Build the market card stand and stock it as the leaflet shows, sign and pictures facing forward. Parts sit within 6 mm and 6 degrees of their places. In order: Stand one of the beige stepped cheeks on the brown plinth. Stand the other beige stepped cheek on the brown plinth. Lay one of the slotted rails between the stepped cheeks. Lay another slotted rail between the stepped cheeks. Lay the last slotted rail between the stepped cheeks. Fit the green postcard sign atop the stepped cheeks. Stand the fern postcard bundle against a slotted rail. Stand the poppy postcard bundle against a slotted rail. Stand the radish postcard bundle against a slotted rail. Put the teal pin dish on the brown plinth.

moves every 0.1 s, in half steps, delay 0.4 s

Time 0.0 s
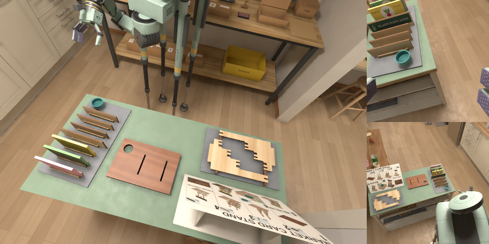C559 R405639437481566427412521542120e420667541

hold
B500501503
B501504512
B502507524
B503511535
B503514546
B504517555
B504518562
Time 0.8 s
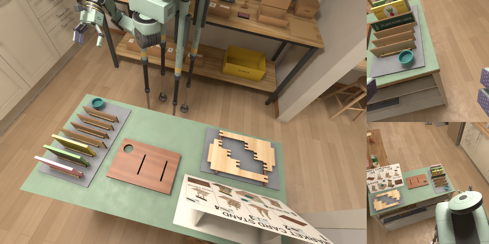C559 R408639434483565426411521540120e420667539

B505521569
B505522571
B505522573
B504522573
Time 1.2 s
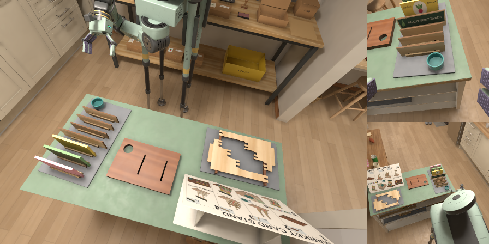C559 R426639417494566425406521526120e423667524

B504521570
B504520566
B504518562
B504516554
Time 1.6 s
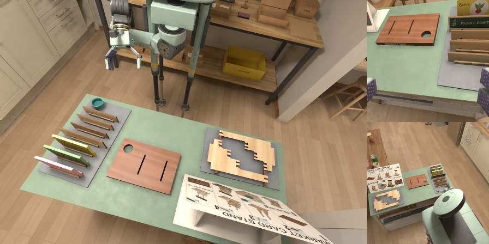C559 R459639396510566425402521505120e431667501

B503513544
B503510534
B502507523
B501504511
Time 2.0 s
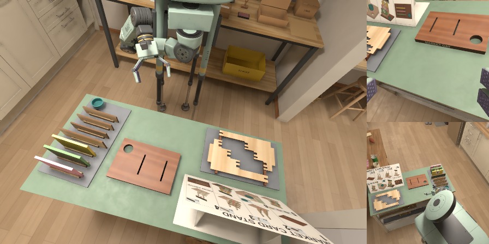C559 R490639385525566429403521486120e443667482

hold
hold
hold
hold
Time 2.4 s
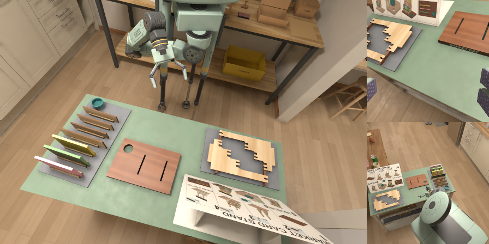C559 R506639382531566431405521477120e451667472

R501496483506494507472
R503494462512488514500
R510496450514486519500
R516498446515484521500
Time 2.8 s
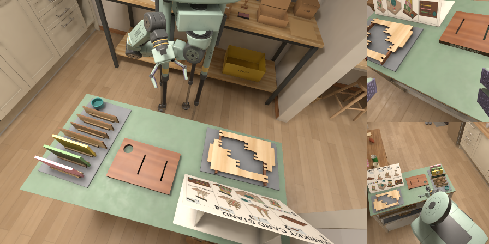C559 R506639382532566431405521477120e451667472

R523500445518480525500
R531506443520480526500
R537510444520480526500
R541514444518480525500
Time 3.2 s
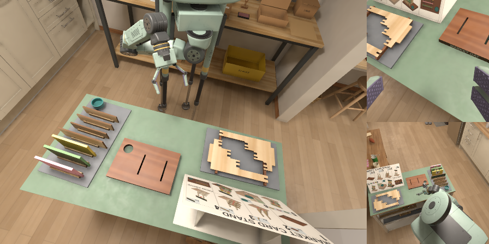C559 R507638374530575440406513469104e447657463

R544516447518480525500
R548520449518480525500
R552522448518480525500
R553524451518480525500
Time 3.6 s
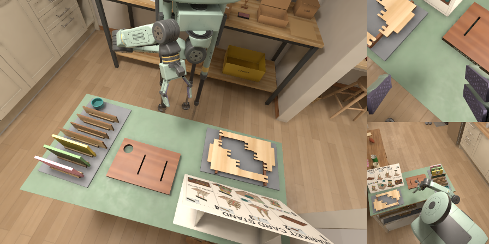C559 R514640361522588457410501456092e446638443

R558526451518480525500
R562526452518480525500
R563528453518478525500
R563530453518480525500
